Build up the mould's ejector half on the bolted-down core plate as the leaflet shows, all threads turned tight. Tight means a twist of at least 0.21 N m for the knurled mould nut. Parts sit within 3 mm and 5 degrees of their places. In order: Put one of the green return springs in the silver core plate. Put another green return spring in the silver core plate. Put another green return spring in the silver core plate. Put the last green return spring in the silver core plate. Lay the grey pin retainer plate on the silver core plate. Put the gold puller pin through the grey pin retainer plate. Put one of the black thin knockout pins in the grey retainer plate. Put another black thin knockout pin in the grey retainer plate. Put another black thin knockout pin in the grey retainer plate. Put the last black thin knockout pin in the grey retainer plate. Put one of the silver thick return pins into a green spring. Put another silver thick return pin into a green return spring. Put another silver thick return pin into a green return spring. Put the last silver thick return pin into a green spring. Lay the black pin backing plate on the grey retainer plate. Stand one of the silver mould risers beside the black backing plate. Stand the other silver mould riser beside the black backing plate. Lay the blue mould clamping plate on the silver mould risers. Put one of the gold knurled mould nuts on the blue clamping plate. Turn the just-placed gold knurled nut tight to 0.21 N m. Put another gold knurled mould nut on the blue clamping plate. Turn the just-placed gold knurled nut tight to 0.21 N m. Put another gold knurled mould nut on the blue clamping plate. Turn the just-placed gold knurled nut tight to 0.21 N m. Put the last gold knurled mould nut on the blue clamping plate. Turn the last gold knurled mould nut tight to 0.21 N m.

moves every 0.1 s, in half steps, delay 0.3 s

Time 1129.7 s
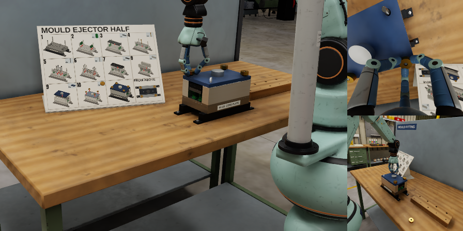C520 R520576583501600499404501526019t500482644i518509645m486507644e574463538

R501498502502618499500i465482472m529487479
R500498500500616500500
R500498500500618500500
R500498500502616499500
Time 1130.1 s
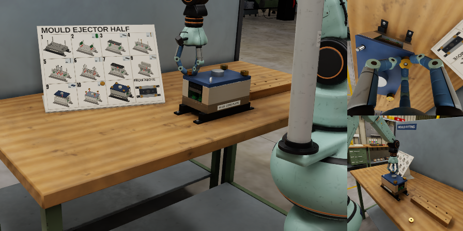C520 R521576582501600499461501592019t500482644i518509645m486507644e574463538

R500498500502620499500
R500498500500616500500
R500498500500618500500
R500498500499620498500i466481472m530488479
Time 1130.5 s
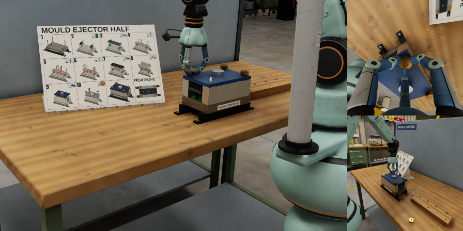C520 R520576582501600499547500588019t500482644i517510645m486507644e575463538

R498498501499618498500
R498498501502618499500
R500498500502610499500
R501498502500570500500
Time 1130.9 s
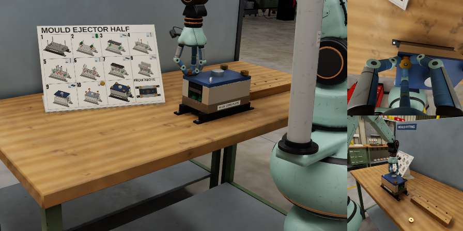C520 R520576581501600498598499518019t500482644i517510645m486507644e574463538

hold
Ri466480472m531489479
hold
Rt500518490i473484481m523490486
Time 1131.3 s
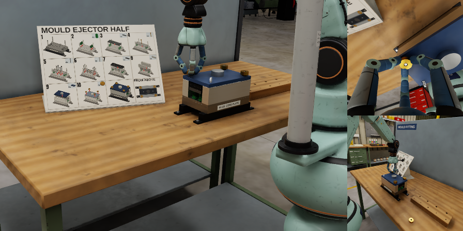C520 R520576582501600499589499455019t500483644i517510645m486507644e574463538

Rt500506497i490494495m509497496
Rt500499500i501500500m499500500
Rt500497500i503502500m498502500
Rt500496500i504502500m497502500
Rt500493501i506503501m493506501
Rt500492501m492506501
Rt500495501m494505501
R499500498500492500500t500498501m497502501
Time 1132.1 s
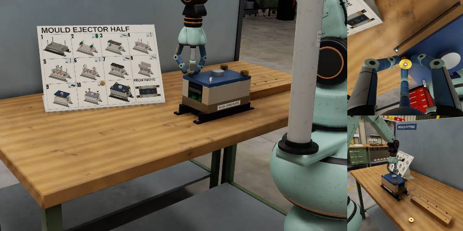C520 R520575582501600499590499455026t500479644i519512645m482509645e574463538

R500500500500452500500t500499501
R501500502500408500500
R501500502500390500500
R501500502498384501500
